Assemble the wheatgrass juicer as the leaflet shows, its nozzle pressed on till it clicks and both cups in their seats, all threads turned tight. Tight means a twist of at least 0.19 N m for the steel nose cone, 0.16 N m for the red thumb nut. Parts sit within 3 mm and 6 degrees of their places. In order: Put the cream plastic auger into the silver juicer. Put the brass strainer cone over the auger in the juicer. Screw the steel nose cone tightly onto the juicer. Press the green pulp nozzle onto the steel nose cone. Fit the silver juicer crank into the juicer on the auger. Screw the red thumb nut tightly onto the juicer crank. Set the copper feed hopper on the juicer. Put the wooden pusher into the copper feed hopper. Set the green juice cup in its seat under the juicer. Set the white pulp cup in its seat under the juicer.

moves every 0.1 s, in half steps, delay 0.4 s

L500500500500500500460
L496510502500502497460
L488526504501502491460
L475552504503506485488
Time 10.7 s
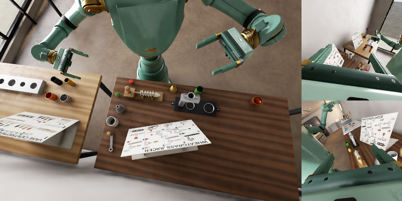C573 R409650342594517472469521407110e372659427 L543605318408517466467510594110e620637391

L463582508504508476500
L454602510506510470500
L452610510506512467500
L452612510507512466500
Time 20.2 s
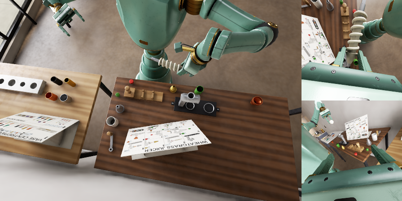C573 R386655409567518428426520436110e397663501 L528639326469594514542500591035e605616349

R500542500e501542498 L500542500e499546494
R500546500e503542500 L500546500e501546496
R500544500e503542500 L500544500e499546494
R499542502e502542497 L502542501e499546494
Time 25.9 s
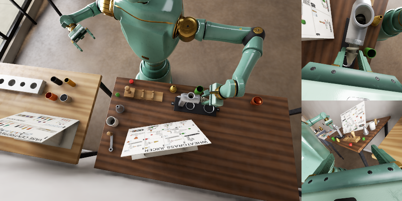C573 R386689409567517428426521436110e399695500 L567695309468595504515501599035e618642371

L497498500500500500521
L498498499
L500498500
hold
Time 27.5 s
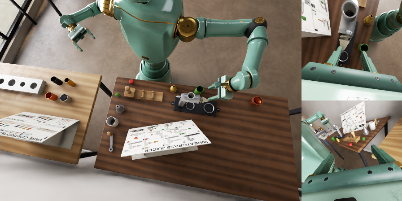C573 R386689409567517428426521436110e399695500 L575687320460592505515501599056e621638387

L424572557506502523500e502526518
L419572536504502522500e505530489
L414572504504500522500
L418566477503500519500
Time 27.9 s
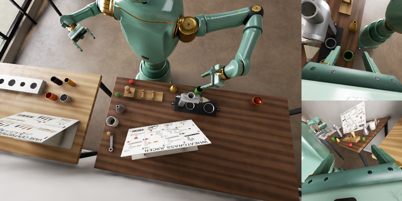C573 R386689409567517428426521436110e399695500 L567696338448585507515501599066e621639401

L435552472503500517500
L456534479502500511500
L478516490
L492506497
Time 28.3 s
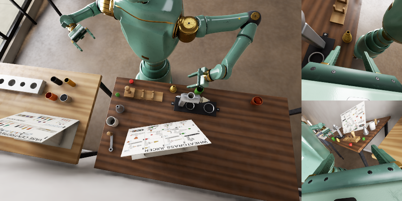C573 R386689409567517428426520436110e399694500 L550711343435575510516500599066e622645399

hold
hold
L489512502
L478524504
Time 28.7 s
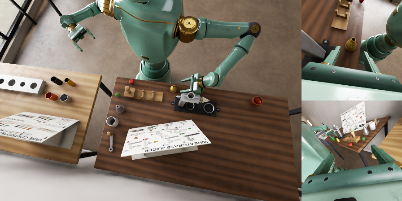C573 R386689409567517428426521436110e399695500 L542717339430571511516500599066e622650386

L462540505498500499500
L453550508
L453550508
L463540508
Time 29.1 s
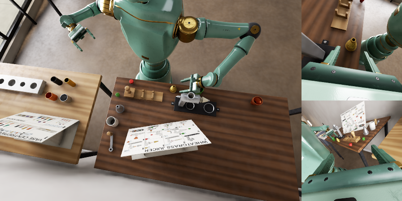C573 R386689409567517428426521436110e399695500 L540720340430571511516500599066e622650383

L475526504
L484514501
L494506501
L499502502
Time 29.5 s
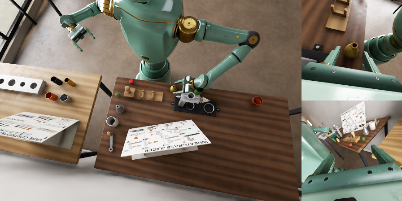C573 R386689409567517428426521436110e399695500 L532729341431571511516500599066e620652374

hold
L500500500500500500460
L500498500500500500460
L500498500500500500460
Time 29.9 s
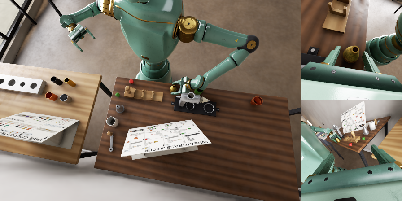C573 R386689409567517428426521436110e399695500 L529732342430571511516501599066e618653369

L500500500500500500490
L500500500500500500490
L500500500500500500490
L500498500
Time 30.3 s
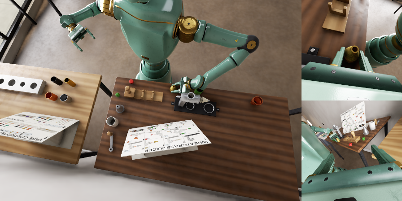C573 R386689409567517428426521436110e399695500 L529732342431571511516501599040e618653369

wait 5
L502486501
L502470501
L509454501506494499500e513500541
L522444500514486500500e514498556
L539450503529472501500e514488564
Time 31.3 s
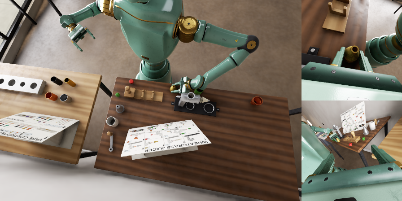C573 R386689409567517428426521436110e399695500 L529731342431571511516501599040e618652370

L555464502539462500500e511484564
L563472500546456500500e508484562
L568474501549454500500e505486559
L568476501550452498500e503484556
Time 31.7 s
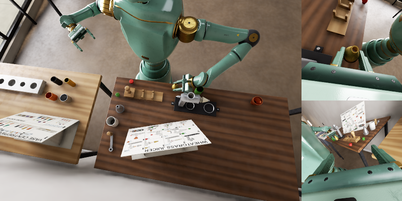C573 R386689409567517428426521436110e399695500 L532722342430571510509494599040e620652377

L569474499548452497500e498484548
L568476501547454499500
L568476501547454499500
L569476499549452500500
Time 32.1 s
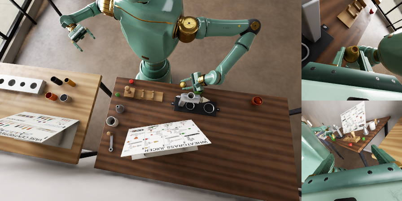C573 R386689409567517428426521436110e399695500 L546716342427568510477462590040e622649390

L569476499550452498500
L569476499548454497500
L567476498547454499500
L562478492547452499500e496480509
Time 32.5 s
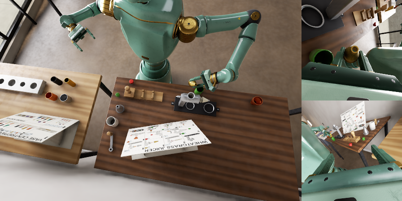C573 R386689409567517428426521436110e399695500 L562710342424565507447434553040e622643402

L555480484547454499500
L541480465547454499500
L527484448547454499500
L517484434547452499500
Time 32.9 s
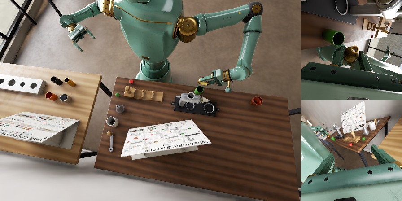C573 R386689409567517428426521436110e399695500 L575706342424564503436424512040e621638405

L513486429547452499500
L511486428547452499500
L512486430547454499500e499506446
L513484429548452497500
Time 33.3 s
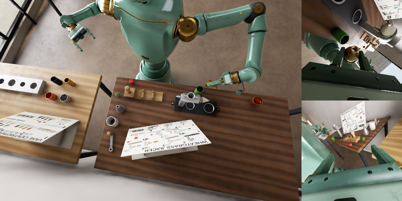C573 R386689409567517428426521436110e399695500 L583702331424565499441431458040e621634398

L511484432546454498500
L501488442540460499500
L492490455532468500500
L484494474520480499500
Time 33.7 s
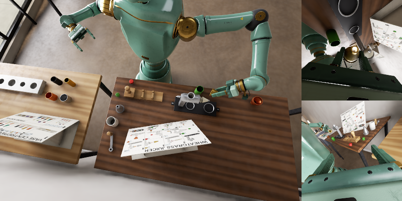C573 R386689409567517428426521436110e399695500 L586699316426567496462453420040e620634386

L482496490508490499500
L488498499
hold
hold
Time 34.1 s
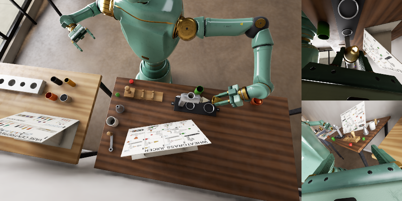C573 R386689409567517428426521436110e399695500 L585697307428569495483474405040e619635378

L492500501
L482502505
L474504506
L469504505
L462502505
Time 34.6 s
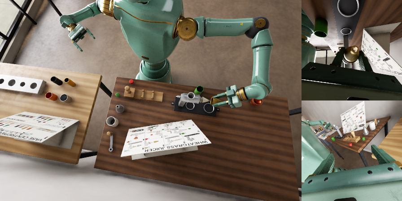C573 R387689409567517428426521436110e399695500 L583697306428569494484475404040e619635378

L455500508
L455498508
L458498507e502504504
L467498506
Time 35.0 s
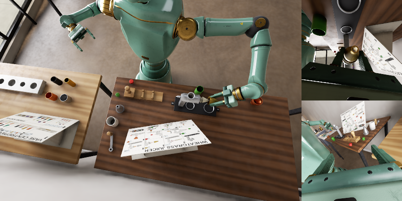C573 R386689409567517428426521436110e399695500 L577698307428569494484475405040e619634379

L475502504
L483502503500500500500
L488502504
L494502501
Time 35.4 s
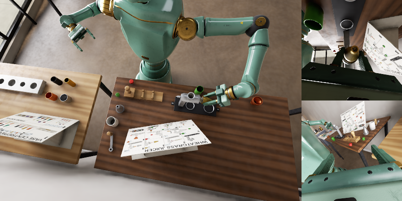C573 R386689409567517428426521436110e399695500 L569697308428569494484475405040e619634380

L494502501
hold
hold
L497502500502500501520
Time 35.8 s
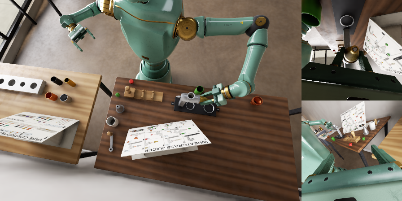C573 R387689409567517428426521436110e399694500 L565697309428569493485474405040e619634380

L499502502
hold
hold
hold
hold
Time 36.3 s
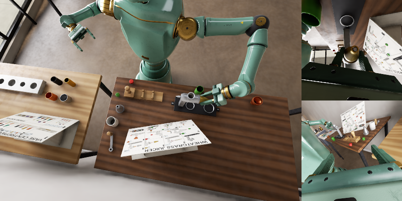C573 R386689409567517428426521436110e399694500 L565697309428569494485475404060e619634380

L516490499
L529478501
L534464504497504498500
L520454509497508493500
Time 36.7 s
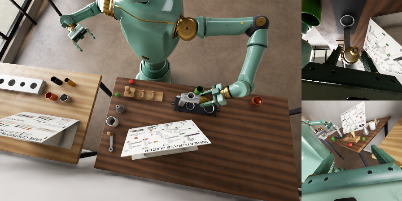C573 R386689409567517428426521436110e399694500 L565697309428569494485475404060e619634380

L484446516495512489500
L442448523495516487500
L417454528493520483500e496490495
L405460529494522481500e497498481
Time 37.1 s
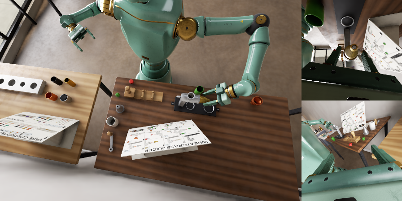C573 R387689409567517428426521436110e399694500 L571692310428569494483474405060e619632382

L399464530494522481500e494504464
L396470530494522481525e492512448
L399476530493522483500e491528433
L406480527491520484500e484556411
